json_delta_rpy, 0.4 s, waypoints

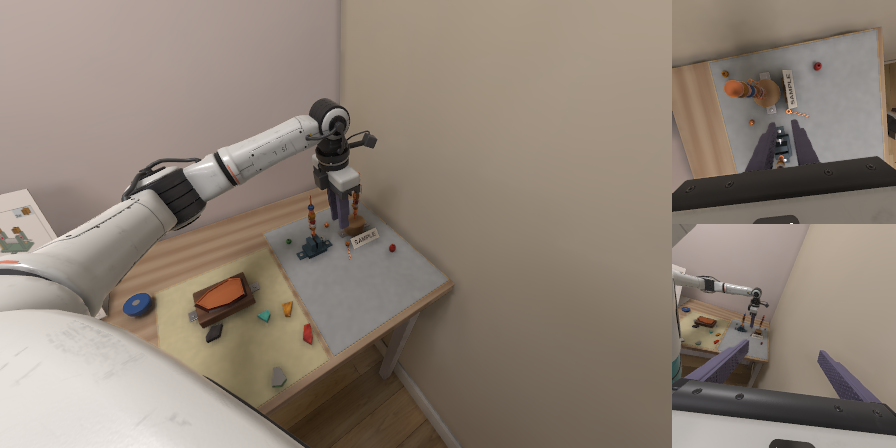R 279 -335 488, 67 66 -34, 74 -62 26, 128. L 572 251 97, 9 -5 -99, -53 -85 0, 28. Base. Head 28 43. Camera 144 38 519, 65 34 -68, 46 -89 0

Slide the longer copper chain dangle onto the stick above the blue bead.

{"right": {"position": {"x": -0.1, "y": 0.1, "z": 0.0}}, "left": {"position": {"x": 3.8, "y": -15.3, "z": -67.7}, "rotation": {"roll": 3.1, "pitch": 5.0, "yaw": -13.7}}}
